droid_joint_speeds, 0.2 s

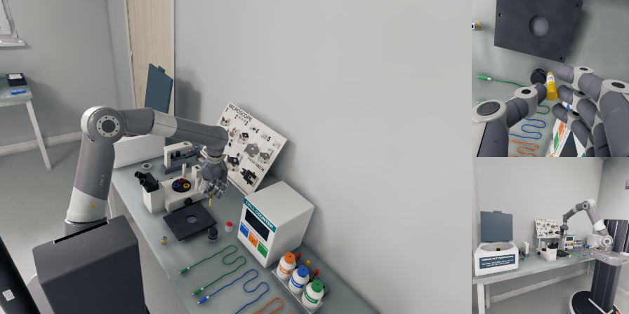R joints 35 26 -56 99 1 78 -42, 162 -515 1027, 0 -1 -100, 20 -98 1, 11, tips 0 -16 176, 30 14 178, 0 18 179, -30 14 177. Torso joints 700. Base. Camera -578 33 1844, 62 -55 -56, -60 -79 12

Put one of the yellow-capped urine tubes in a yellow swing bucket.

[0.01, 0.00, 0.00, 0.00, 0.00, 0.00, -0.01, 1.00, 0.000, -0.009, 0.000, 0.000, 0.000, 0.000, 0.000, 0.000, 0.000, 0.000, 0.000, 0.000, 0.000, 0.324, 0.000, 0.01]
